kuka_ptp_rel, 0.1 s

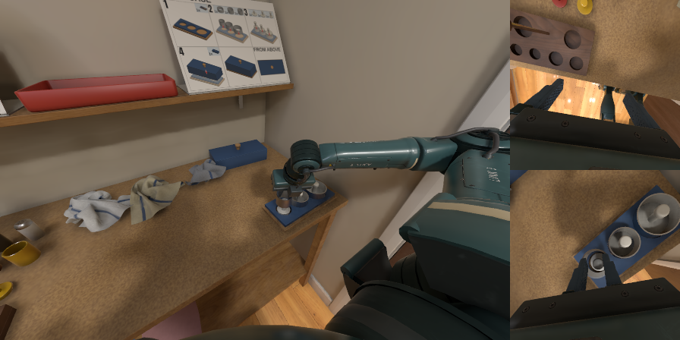R joints 101 80 -108 132 -118 78 -99, 403 -345 135, 39 -17 -91, -43 -90 -2, 27. L joints 124 69 -108 113 107 -98 44, 388 319 258, 0 0 -100, 0 -100 0, 110. Torso joints 336. Base. Head -32 36. Camera 104 -46 520, 69 -43 -58, -52 -85 0

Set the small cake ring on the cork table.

R: PTP_REL {A1 3.86, A2 -1.51, A3 -3.66, A4 -1.36, A5 -0.06, A6 -1.00, A7 -0.09}
R: GRIP(33.5)
L: PTP_REL {A1 0.07, A2 -0.04, A3 0.05, A4 -0.08, A5 0.08, A6 -0.10, A7 -0.02}
SET_torso({t1 -0.9})
